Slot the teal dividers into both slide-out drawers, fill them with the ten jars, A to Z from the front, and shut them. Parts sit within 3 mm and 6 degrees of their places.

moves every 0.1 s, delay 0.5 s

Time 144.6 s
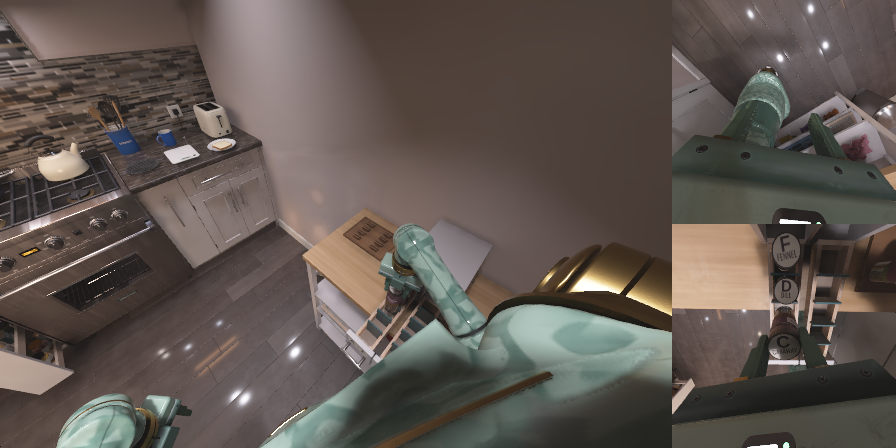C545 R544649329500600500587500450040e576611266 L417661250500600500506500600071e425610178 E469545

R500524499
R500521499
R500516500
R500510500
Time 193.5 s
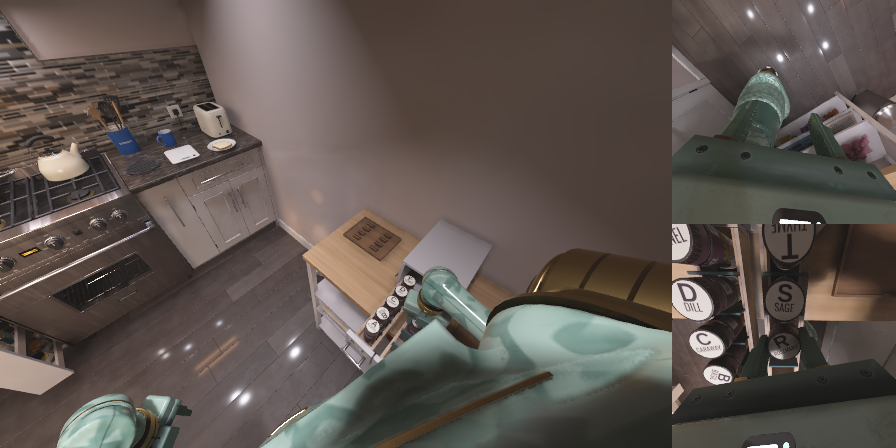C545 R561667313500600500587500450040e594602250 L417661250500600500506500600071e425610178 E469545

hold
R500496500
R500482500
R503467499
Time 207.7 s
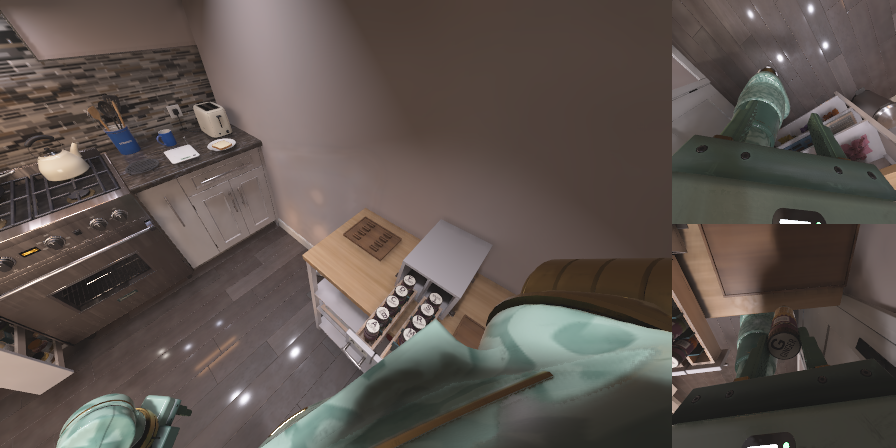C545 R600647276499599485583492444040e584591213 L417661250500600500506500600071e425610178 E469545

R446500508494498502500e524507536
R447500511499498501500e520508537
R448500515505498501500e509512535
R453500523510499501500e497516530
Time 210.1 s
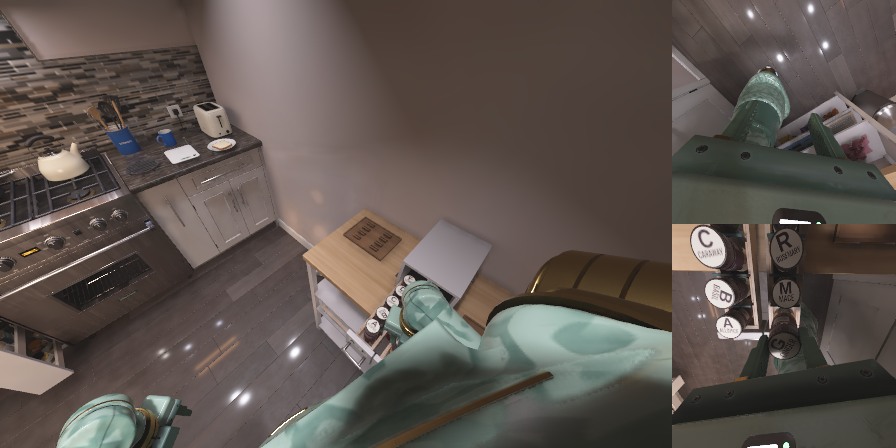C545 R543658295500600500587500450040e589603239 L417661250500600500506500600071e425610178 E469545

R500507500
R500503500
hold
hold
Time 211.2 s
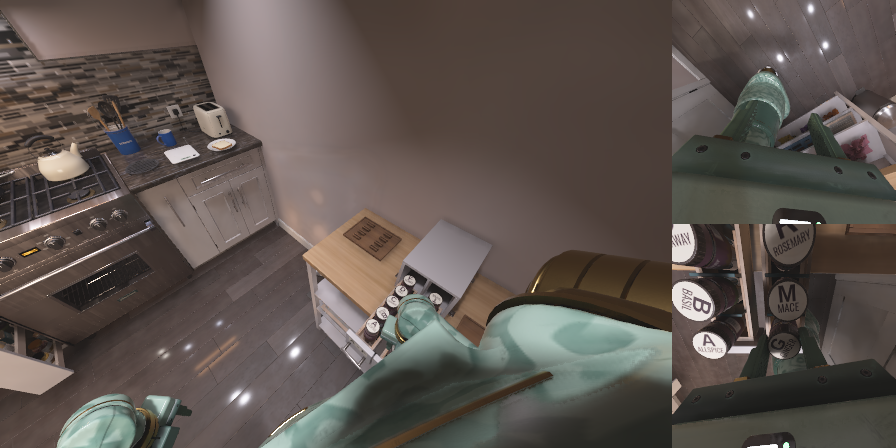C545 R543667295500600500587500450040e589603240 L417661250500600500506500600071e425610178 E469545

hold
R500494500
R501482500
R496474504
R485476514500502500500
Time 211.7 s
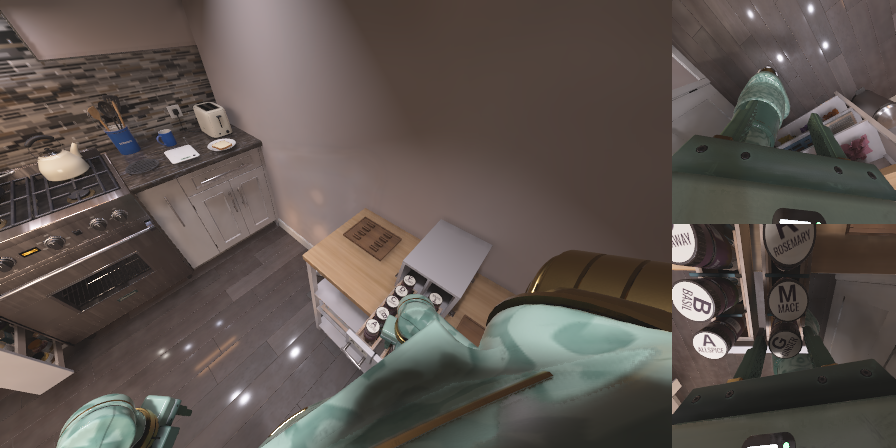C545 R543667295500600500587500450051e589603240 L417661250500600500506500600071e425610178 E469545

R475483524500503500500
R469492529500503500500e465521528
R471497528e468516529
R479497521500501500500e475510521
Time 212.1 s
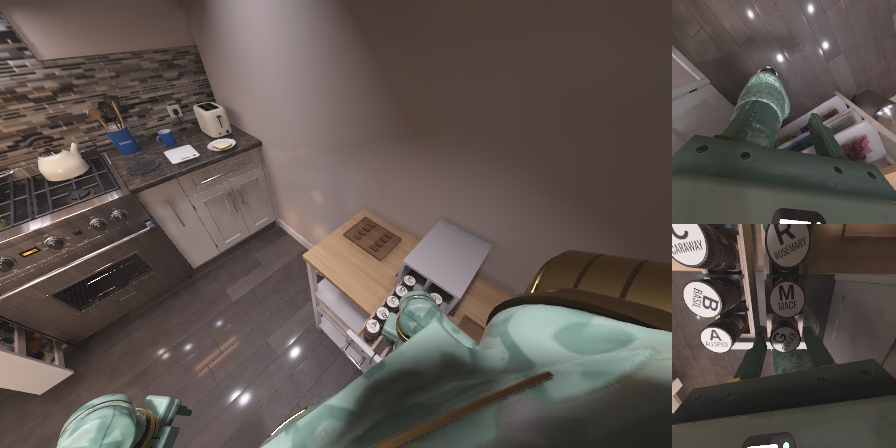C545 R543661296500600500587500450051e588603240 L417661250500600500506500600071e425610178 E469545

R487497512e484506513
R494498505
hold
hold
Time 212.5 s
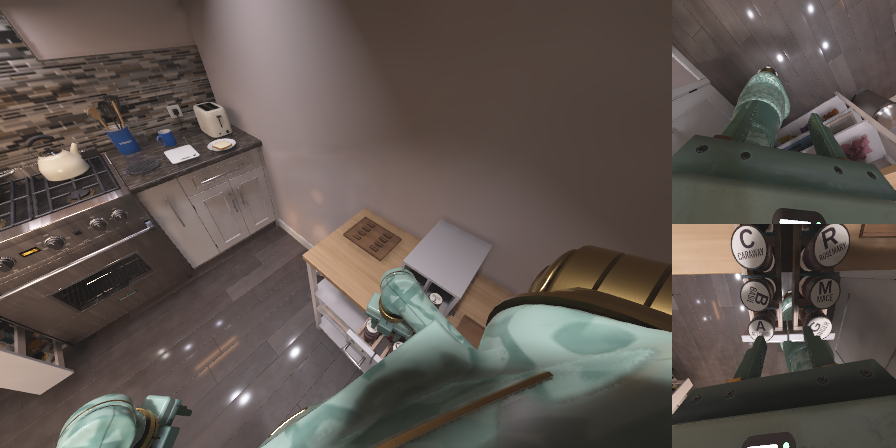C545 R531656307500600500585500447051e574611250 L417661250500600500506500600071e426610178 E469545

R500510500
R500519499
R500523499
R500521499
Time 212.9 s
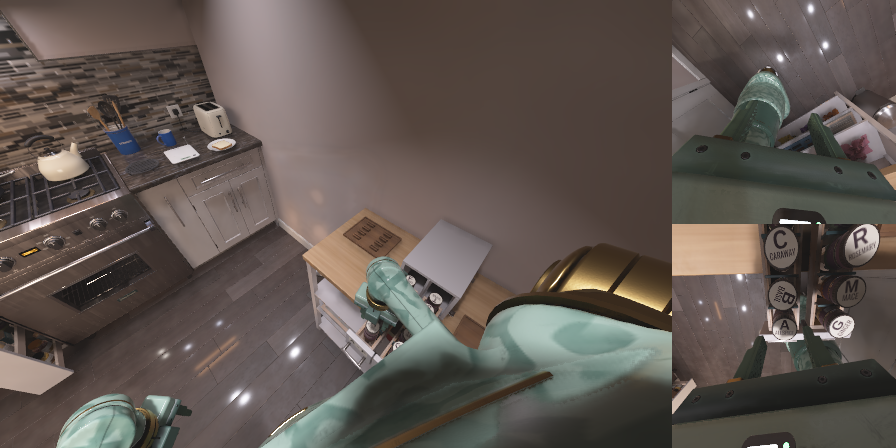C545 R527655311500600500584500446051e569613253 L417661250500600500506500600071e425610178 E469545

R500516499
R500509500
R501504500
hold
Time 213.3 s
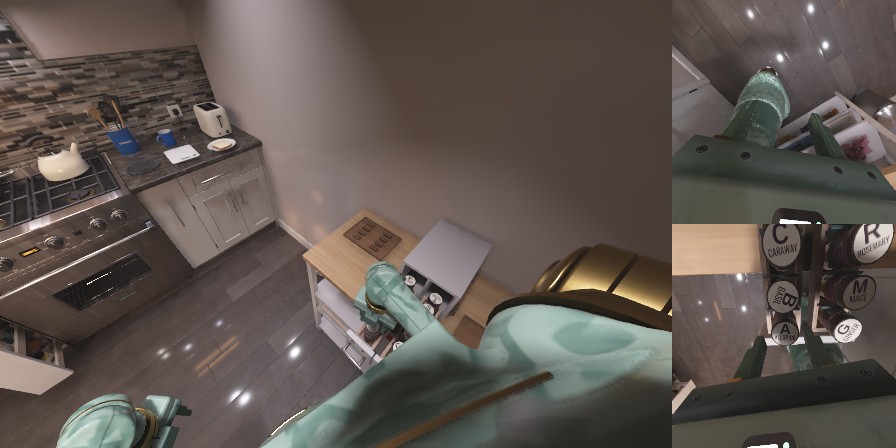C545 R527662310500600500584500446051e572612254 L417661250500600500506500600071e425610178 E469545

hold
R500500500500500500482
hold
hold
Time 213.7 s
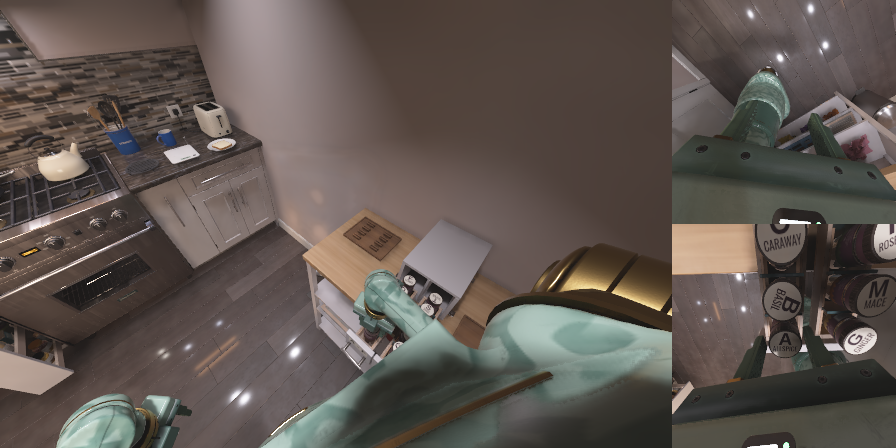C545 R527667310500600500584500446051e573612255 L417661250500600500506500600071e425610178 E469545

hold
hold
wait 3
R500499500500500500491
R500498500
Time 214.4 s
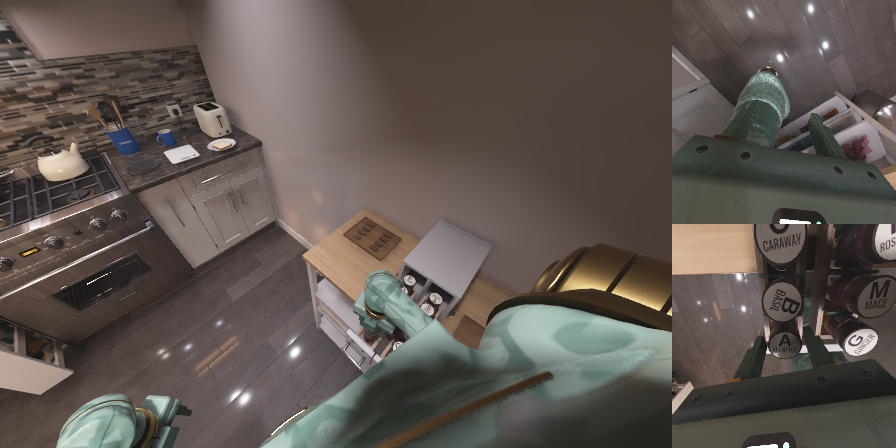C545 R527667310500600500584500446040e573612255 L417661250500600500506500600071e425610178 E469545

R500497500
R498497499
R497499499
R498501499
R499502500
R500502500
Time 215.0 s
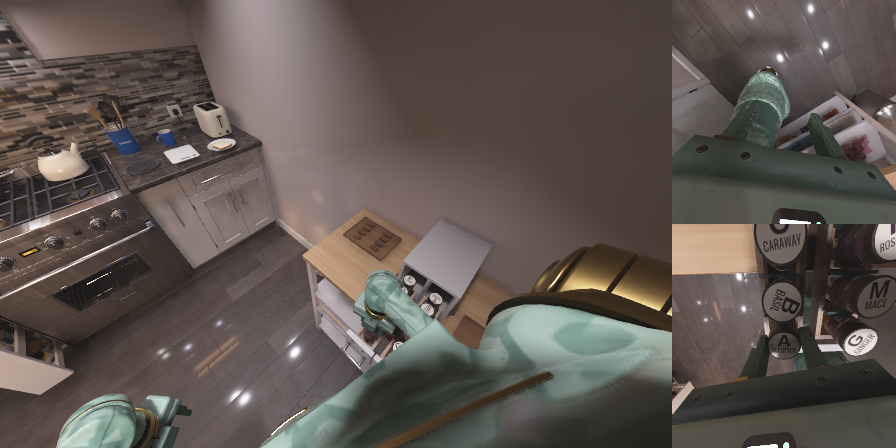C545 R527667310500600500584500446040e573612255 L417661250500600500506500600071e425610178 E469545

hold
hold
R500500500500500499511
hold
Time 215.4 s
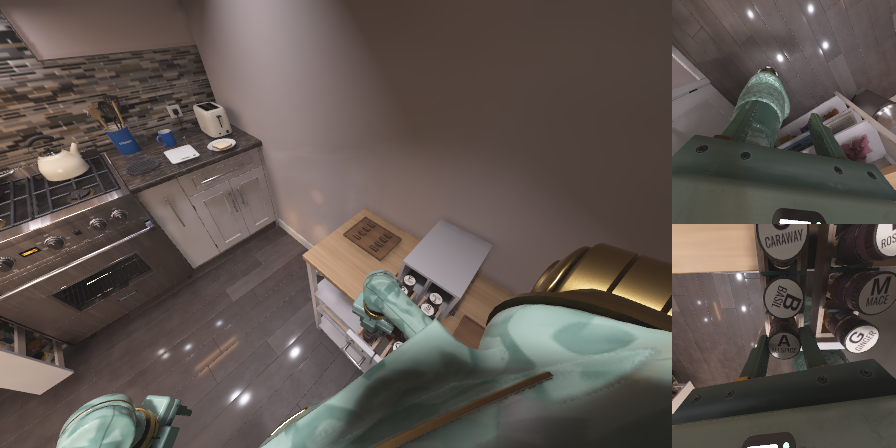C545 R526667310500600500584500446040e573612255 L417661250500600500506500600071e425610178 E469545

R500500500500500500500
hold
R497498495
R491494487
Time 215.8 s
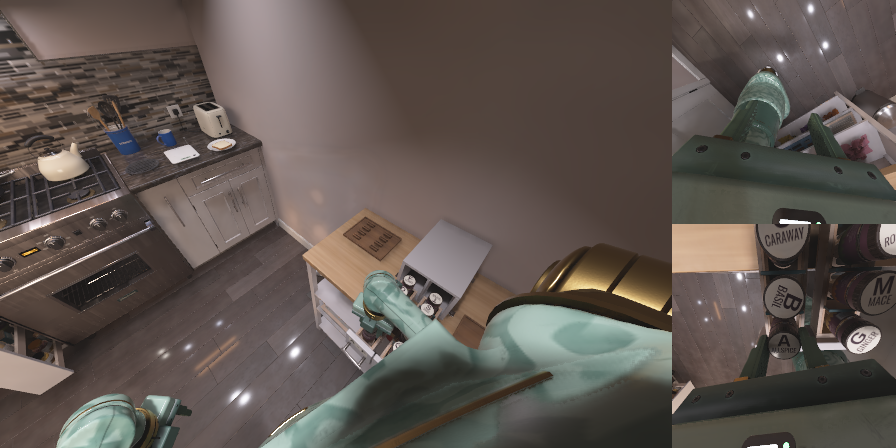C545 R526667310500600500584500446051e573612255 L417661250500600500506500600071e425610178 E469545

R484494477
R479496466
R478502461500503500539e494497476
R479512459500507500500e496496477
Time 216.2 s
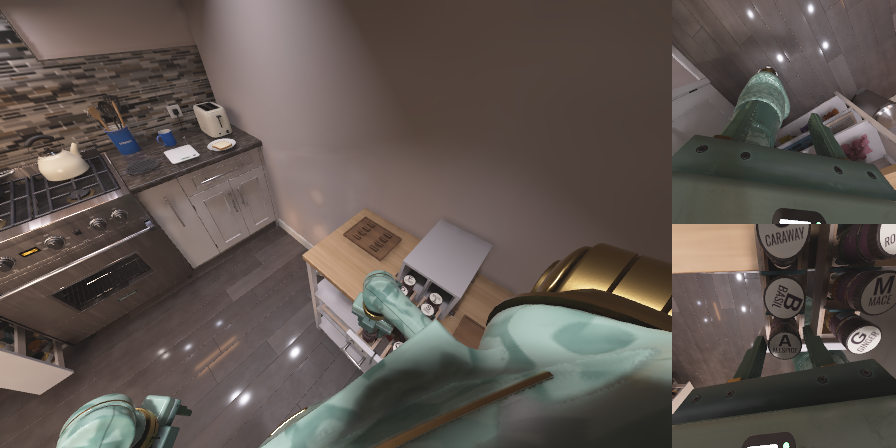C545 R525667309500600500584500446051e572612254 L417661250500600500506500600071e425610178 E469545

R485523464500510500500e499496481
R493533473500511500500e503496489
R501539483500510500500e506498498
R507538493500506501500
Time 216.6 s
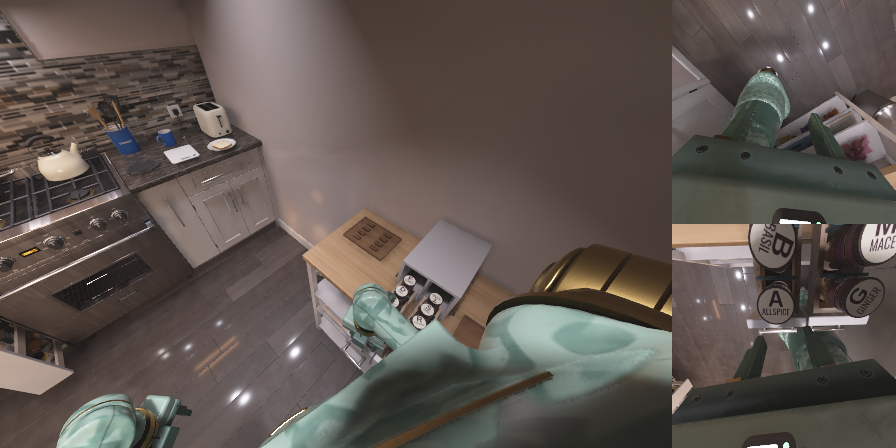C545 R518666296500600500583500445056e569612245 L417661250500600500506500600071e426610178 E469545

R509531500500503501500
R508521503
R505512503
hold
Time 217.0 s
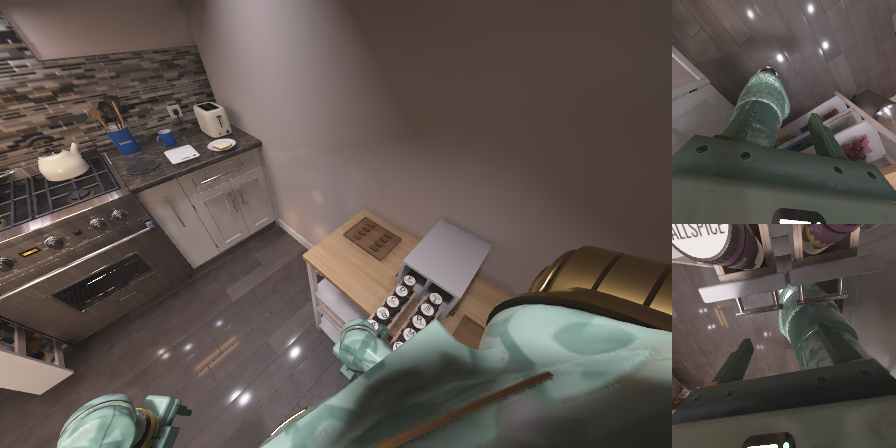C545 R514680284501600500574499432090e569611240 L417661251500600500506500600071e426610178 E469545

hold
R501500500
hold
R501500501
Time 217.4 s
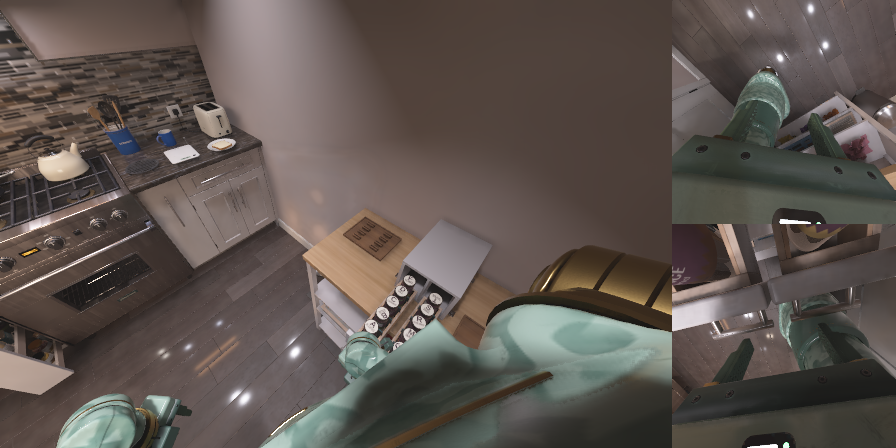C545 R517690284500600500572500430090e571611243 L417661250500600500506500600071e425610178 E469545

R503500503
R505500505
R505499505
R506499506
R509500509501500499500
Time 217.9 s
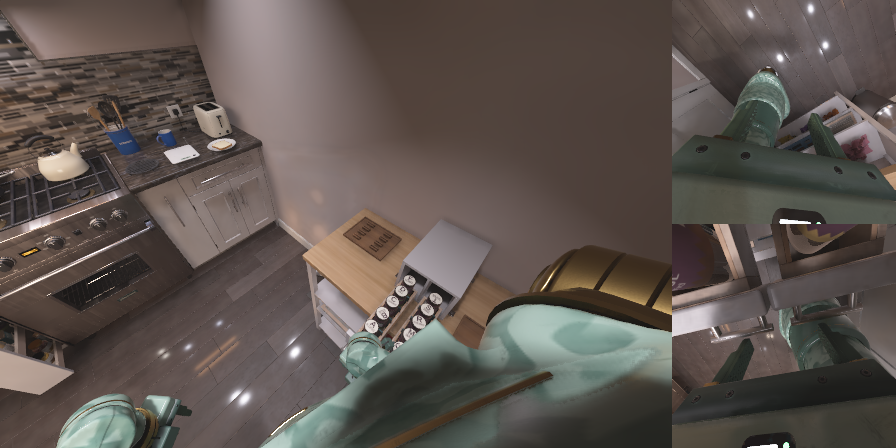C545 R517691285500600500572500430090e571611244 L417661250500600500506500600071e425610178 E469545

R514500515
R520500520502500498500e510499512
R526500526503500496500e513498514
R530500530504500496500e513498515
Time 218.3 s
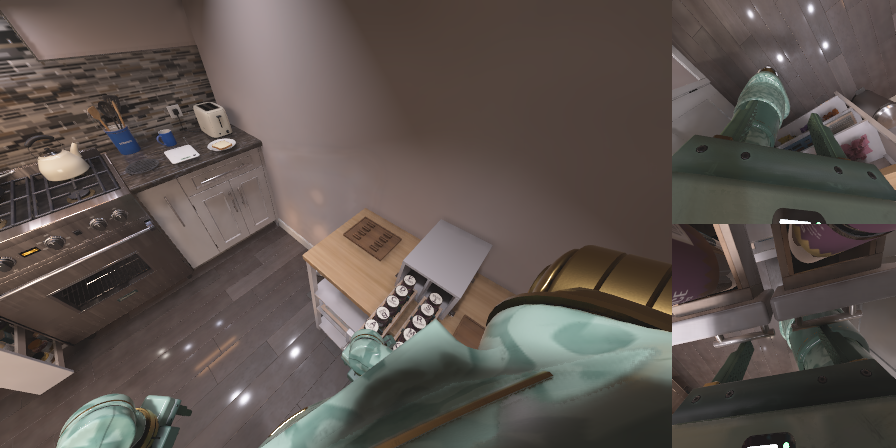C545 R520691287500600500572500430090e573611245 L417661251500600500506500600071e426610178 E469545

R533501533504500495500e513497515
R534501534505500495500e513497516
R534500534505501495500e513496516
R534500533504501496500
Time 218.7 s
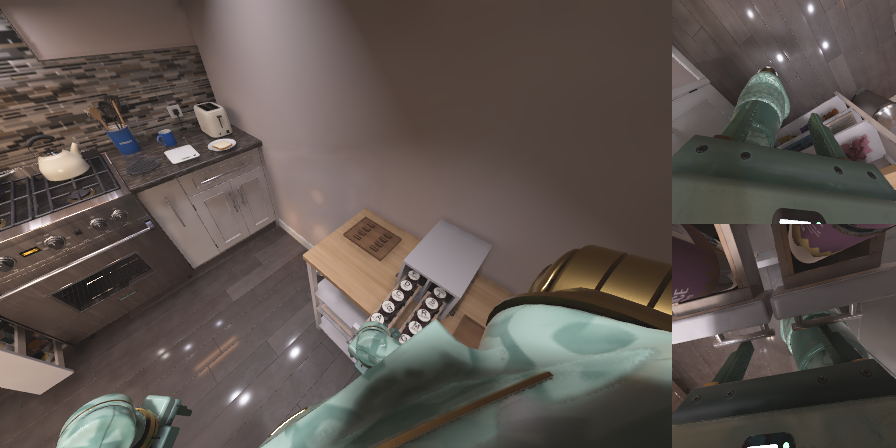C545 R526691293502600502572500431090e577610249 L417661251500600500506500600071e426610178 E469545

R534500533503500497500
R533500533
R533500532501500498500
R533500532
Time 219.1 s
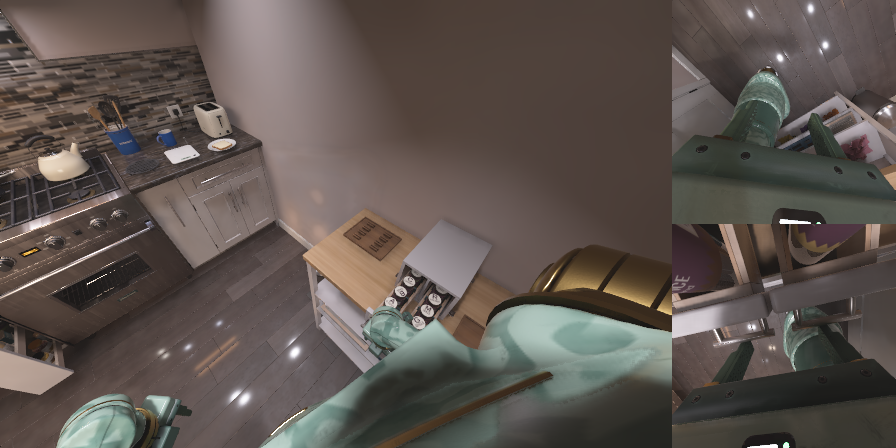C545 R539691307508599508572500431091e582609256 L417661251500600500506500600071e426610178 E469545

R530500529
R526500525e509493518
R520499519
R516499515
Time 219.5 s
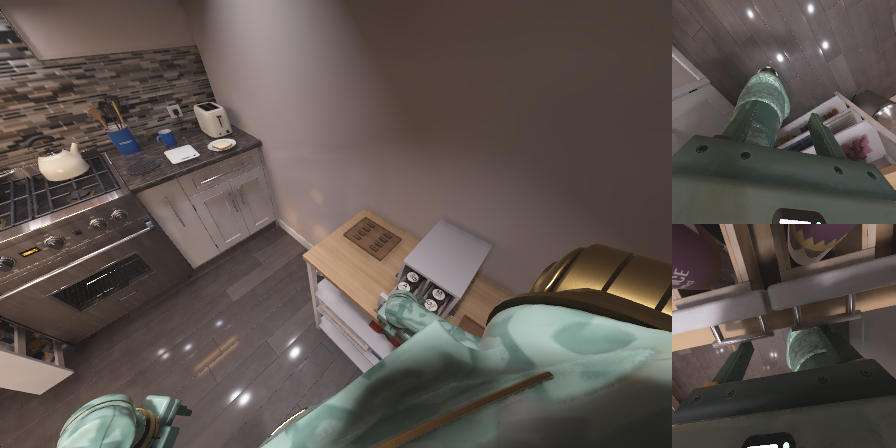C545 R552691320509599510572500431090e587607263 L417661251500600500506500600071e426610178 E469545

R511499510
hold
hold
hold
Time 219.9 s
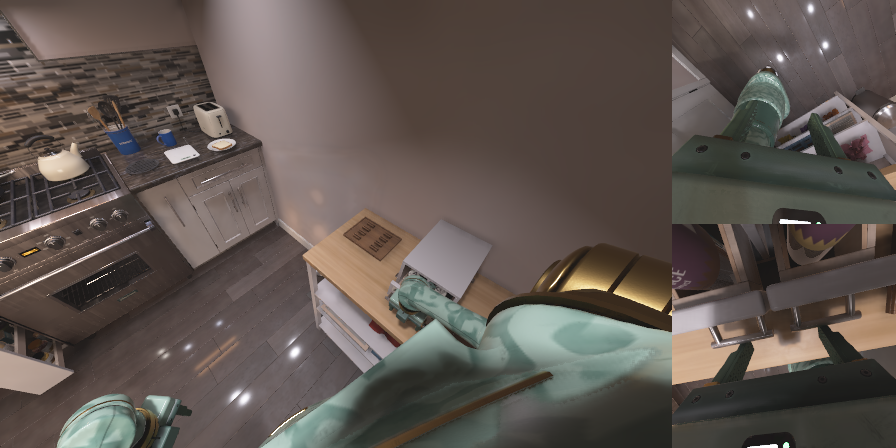C545 R562691331510599510572500431090e591604270 L417661250500600500506500600071e426610178 E469545

hold
hold
hold
hold
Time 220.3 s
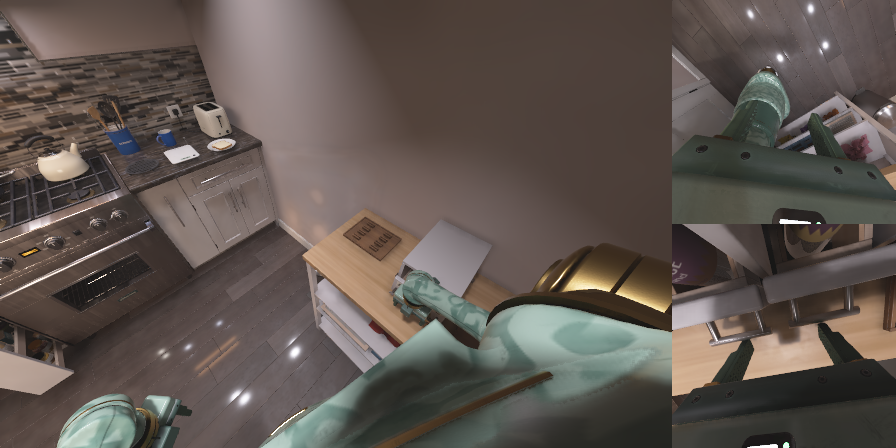C545 R564691333511599511572500431090e591604271 L417661250500600500506500600071e425610178 E469545

R501500501
R502500502
R503500504
R504500504
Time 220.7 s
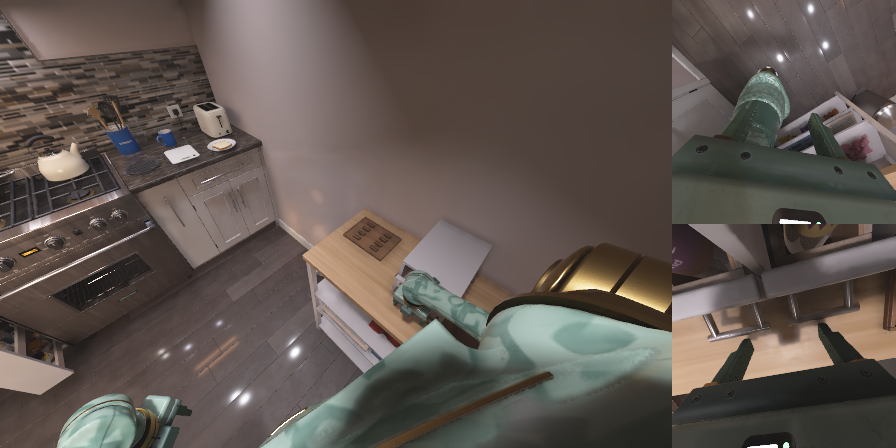C545 R564691333511599511572500431090e591604271 L417661250500600500506500600071e425610178 E469545

R504499504
R504499504
R504499504500500500500
R506500506
R500500500500500500500
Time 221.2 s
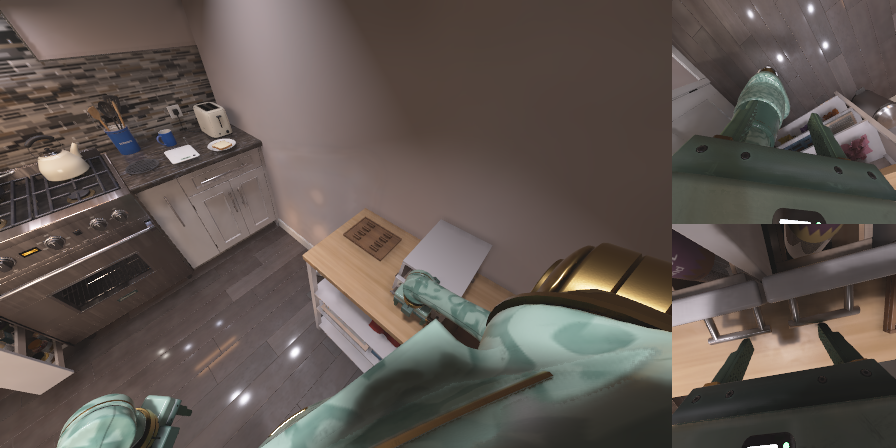C545 R565691334511599511572500431090e591603272 L417661250500600500506500600071e425610178 E469545

hold
hold
hold
hold
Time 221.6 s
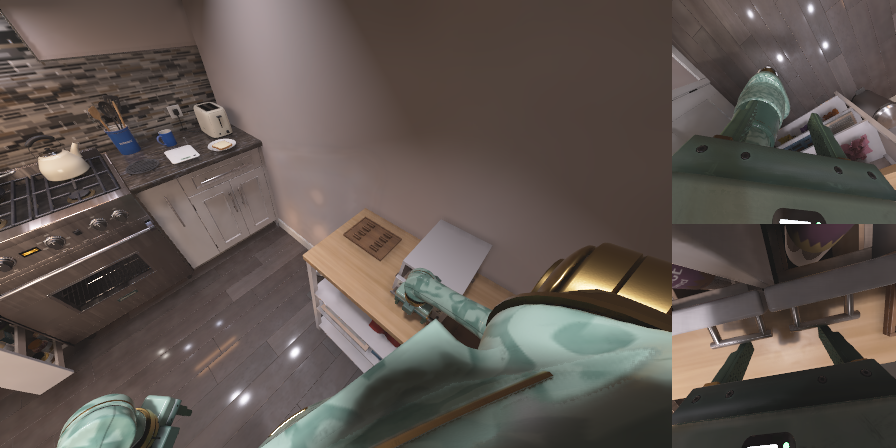C545 R566691335510599510572500430090e592603274 L417661251500600500506500600071e426610179 E469545

R501499501
R499499499
R491497491501500499500
R481494480
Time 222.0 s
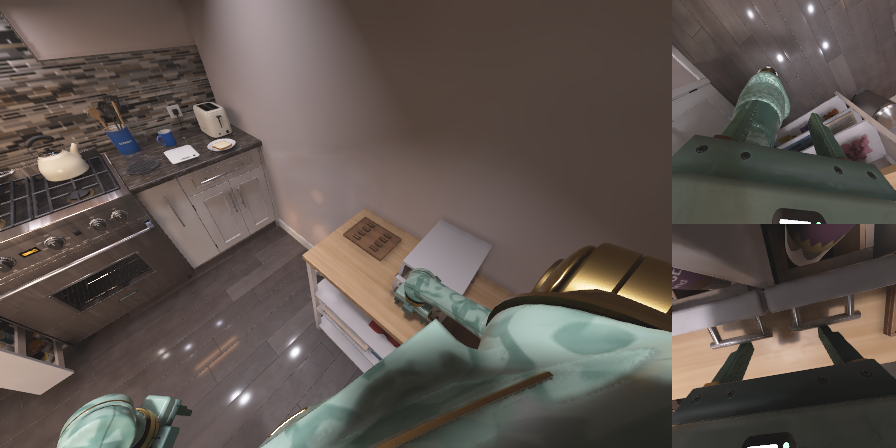C545 R565691334510599510572500430090e591603273 L417661250500600500506500600071e425610178 E469545

R474485473
R471476470
R475470474
R480469480
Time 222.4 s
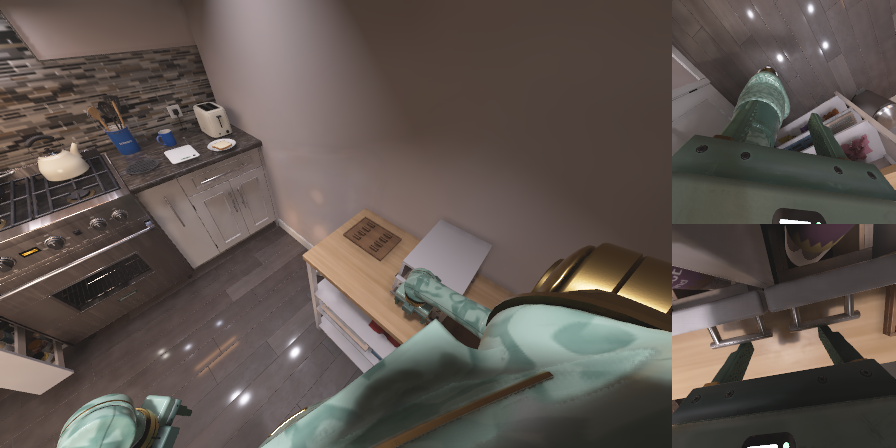C545 R564691333510599511572500430090e591604271 L417661250500600500506500600071e425610178 E469545

R486476486e501500491
R492485491
R496493496
R499498499
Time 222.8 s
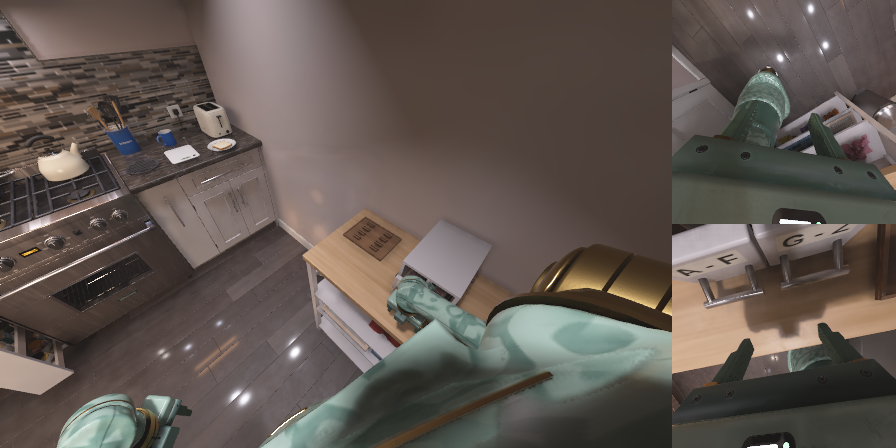C545 R554683322511599511572500430090e591605262 L417661251500600500506500600071e426610178 E469545

hold
hold
hold
hold
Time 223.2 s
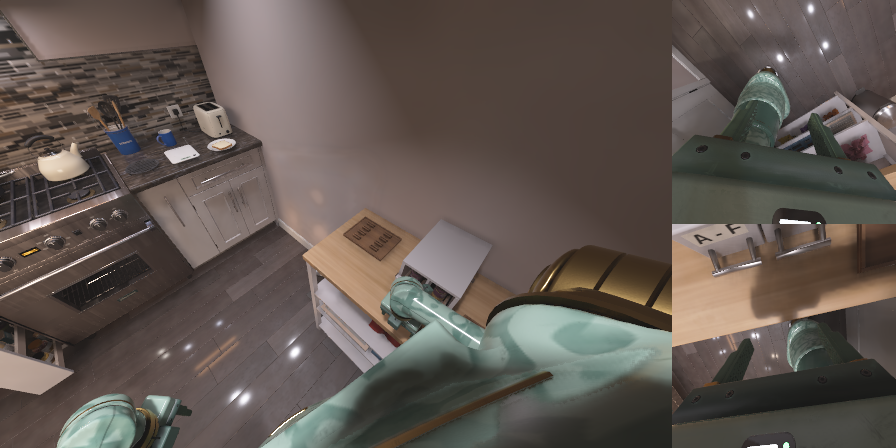C545 R548674317511599511572500430090e591605259 L417661250500600500506500600071e425610178 E469545

hold
hold
hold
hold
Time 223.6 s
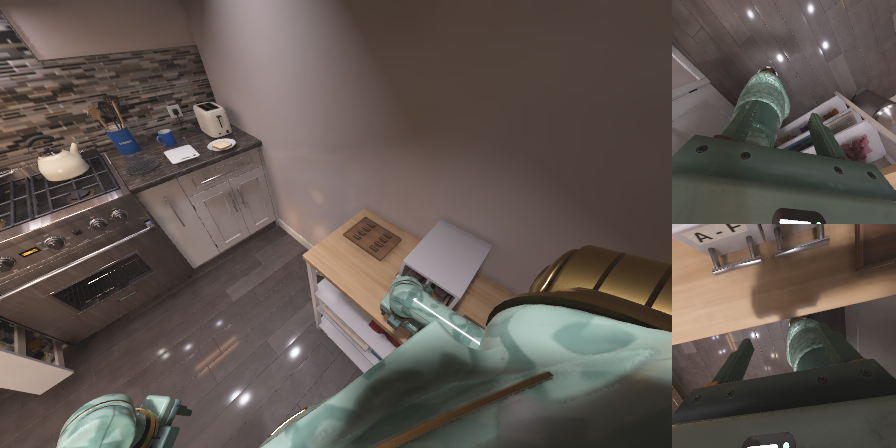C545 R548674316511599511572500430090e591605259 L417661250500600500506500600071e425610178 E469545

hold
hold
hold
hold
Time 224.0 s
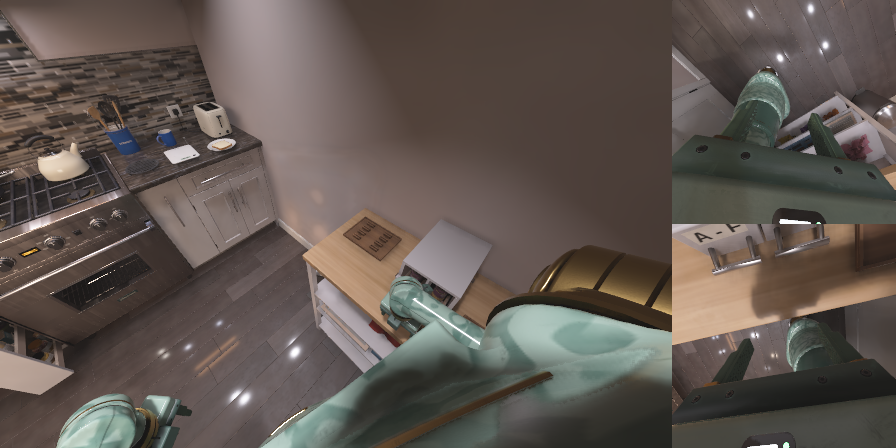C545 R548674317511599511572500430090e591605259 L417661250500600500506500600071e425610178 E469545

done
